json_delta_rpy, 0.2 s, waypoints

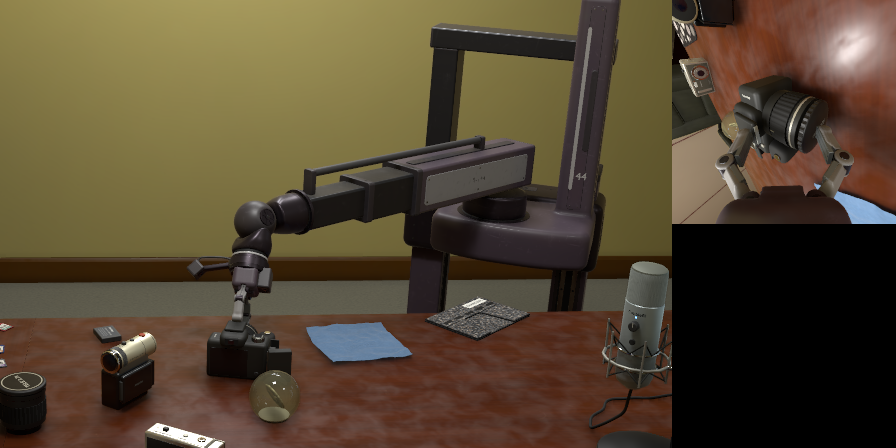R 813 -305 61, 64 13 -76, -74 -15 -65, 67. Camera 2344 286 767, -92 -26 -30, -29 96 6

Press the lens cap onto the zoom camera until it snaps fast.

{"arm": {"position": {"x": 4.1, "y": 1.4, "z": -5.8}, "rotation": {"roll": -0.2, "pitch": 1.6, "yaw": 0.0}, "grip": 0.74}}
